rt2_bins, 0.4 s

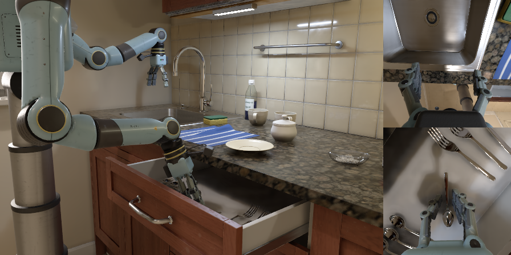R 340 -401 23, 27 -31 -91, -77 -64 -1, 24. L 615 241 305, 0 0 -100, 0 -100 0, 104. Camera -213 -1089 418, 60 78 -19, 79 -61 0

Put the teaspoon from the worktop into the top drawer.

0 127 127 183 128 128 128 177 128 128 128 128 128 128 0
